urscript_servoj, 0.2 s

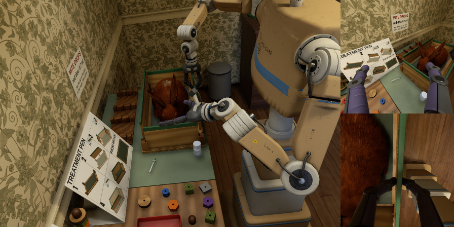R joints 91 51 -122 103 -61 -5 -39, 339 -370 176, -2 0 -100, -100 1 2, 2, tips 0 -7 145, 0 11 147. L joints 18 30 -21 130 -47 -42 153, 443 100 377, 71 -60 -37, -65 -76 0, 126, tips 0 75 146, 0 -74 147. Torso joints 683. Base. Camera 417 891 984, 4 -79 -61, -99 4 -12
servoj([1.5918, 0.8909, -2.1235, 1.7968, -1.0565, -0.0942, -0.6866]) # right
rq_move(251) # right
set_thumb([0.000, -0.007, 0.145]) # right
set_index([0.000, 0.011, 0.147]) # right
servoj([0.3078, 0.5247, -0.3697, 2.2658, -0.8224, -0.7323, 2.6637]) # left
rq_move(0) # left
set_thumb([0.000, 0.075, 0.146]) # left
set_index([0.000, -0.074, 0.147]) # left
set_torso([0.683])
set_base([0.000, 0.000, 0.0000])

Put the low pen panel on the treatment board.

servoj([1.5786, 0.8613, -2.1239, 1.7528, -1.0613, -0.0672, -0.6953]) # right
rq_move(255) # right
set_thumb([0.000, 0.020, 0.127]) # right
set_index([0.000, -0.033, 0.114]) # right
